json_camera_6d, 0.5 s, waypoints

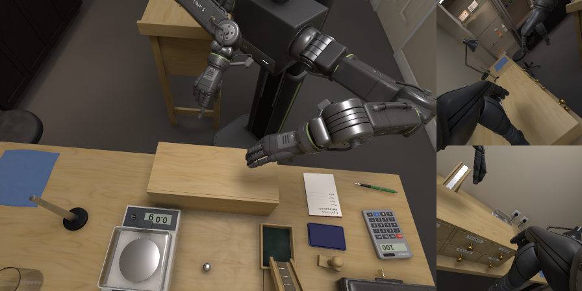R -30 -115 709, -14 67 73, -47 60 -65, 59, tips 13 -10 103, 13 86 105, 5 37 62, -9 34 55, -18 33 50. L 127 29 584, -4 51 86, 100 9 -1, 81, tips 12 11 103, 18 -89 104, 3 -90 105, -11 -90 102, -24 -88 86. Camera 1646, 2 -50 -86
{"right": {"position": [-0.030, -0.115, 0.709], "rotation": [0.870, 0.432, -0.237, -0.473, 0.600, -0.645], "gripper": 0.059, "thumb": [0.013, -0.010, 0.103], "index": [0.013, 0.086, 0.105], "middle": [0.005, 0.037, 0.062], "ring": [-0.009, 0.034, 0.055], "little": [-0.018, 0.033, 0.050]}, "left": {"position": [0.127, 0.029, 0.584], "rotation": [0.082, -0.858, 0.507, 0.996, 0.088, -0.011], "gripper": 0.081, "thumb": [0.012, 0.011, 0.103], "index": [0.018, -0.089, 0.104], "middle": [0.003, -0.090, 0.105], "ring": [-0.011, -0.090, 0.102], "little": [-0.024, -0.088, 0.086]}}

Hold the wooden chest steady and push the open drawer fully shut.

{"right": {"position": [-0.032, -0.118, 0.706], "rotation": [0.870, 0.434, -0.236, -0.474, 0.601, -0.644], "gripper": 0.059, "thumb": [0.013, -0.010, 0.104], "index": [0.013, 0.089, 0.104], "middle": [0.005, 0.037, 0.062], "ring": [-0.009, 0.034, 0.055], "little": [-0.018, 0.033, 0.050]}, "left": {"position": [0.130, 0.027, 0.581], "rotation": [0.082, -0.859, 0.506, 0.996, 0.087, -0.013], "gripper": 0.081, "thumb": [0.012, 0.011, 0.103], "index": [0.018, -0.089, 0.104], "middle": [0.004, -0.089, 0.106], "ring": [-0.011, -0.090, 0.102], "little": [-0.024, -0.088, 0.086]}}
